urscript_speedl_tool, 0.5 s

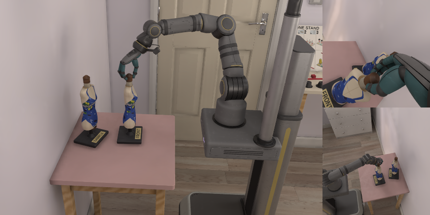R -116 585 1279, 1 100 0, -92 0 -38, 21, tips 12 21 104, 20 54 105, 5 56 106. Base. Camera 1627, 1 50 87, 100 -3 0

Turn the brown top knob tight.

speedl(in_tool([-0.001, 0.000, -0.002, 0.00, -0.01, 2.09]), a=5)
rq_move(236)
set_thumb([0.000, 0.000, 0.000])
set_index([0.000, 0.000, 0.000])
set_middle([0.000, 0.000, 0.000])
set_base([0.000, 0.000, 0.000])
